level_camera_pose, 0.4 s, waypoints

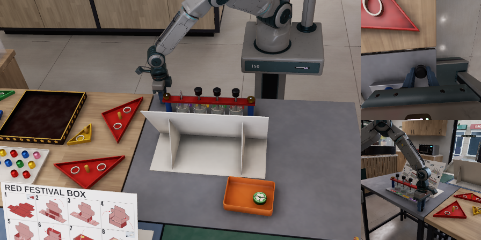R -194 1186 1367, 0 100 1, 17 -1 98, 28. Base. Camera 1202, -7 69 72, 99 10 0
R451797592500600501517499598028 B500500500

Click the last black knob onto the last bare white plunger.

R452784590500600501518499598000
